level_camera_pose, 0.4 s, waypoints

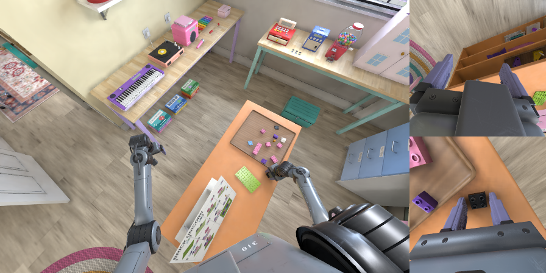R 452 975 140, 0 100 0, 43 0 -90, 44. L -286 772 220, 0 100 0, 92 0 39, 94. Base. Camera 1771, 0 92 40, 100 0 0
R613744285500600500543500410044 L428693305500600500592500539094 B500500500

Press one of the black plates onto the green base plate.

R613743285500600500542500409021
